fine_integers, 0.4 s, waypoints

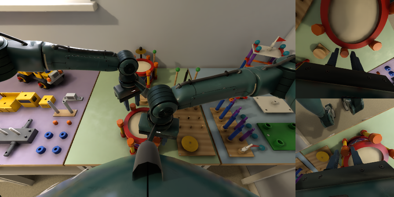R 305 -32 110, 1 0 -100, 19 98 0, 36. L 461 65 109, 0 0 -100, -56 83 0, 36. Base. Head 0 48. Camera 108 0 546, 67 0 -74, 0 -100 0
30529,-3241,10980,2919,31228,-17,3596,46150,6492,10942,9159,-30042,-1,3644,0,0,0,-2,8381

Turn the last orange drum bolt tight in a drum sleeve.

30576,-3180,10895,2699,31245,0,1496,46176,6482,10931,9349,-29970,49,1544,3,-1,0,0,8376
